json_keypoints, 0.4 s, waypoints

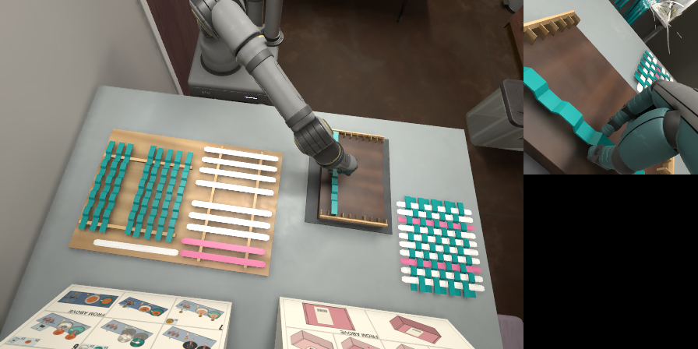R 451 377 58, 0 0 -100, 4 100 0, 5, tips 13 27 105, 13 52 105, 5 37 61. Base. Camera 708 170 690, -33 1 -94, -10 99 5
{"arm": {"points": [451.5, 376.6, 177.7, 451.0, 364.5, 57.7, 452.0, 389.2, 57.7], "thumb": [12.9, 26.9, 104.6], "index": [13.0, 51.9, 105.3], "middle": [5.4, 36.6, 60.6]}, "base": [0.0, 0.0, 0.000]}

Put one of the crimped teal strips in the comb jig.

{"arm": {"points": [451.7, 375.5, 161.8, 451.4, 365.8, 41.8, 452.4, 386.6, 41.9], "thumb": [13.0, 29.4, 104.0], "index": [13.0, 48.9, 104.9], "middle": [5.4, 36.5, 60.9]}, "base": [0.1, -0.1, 0.000]}
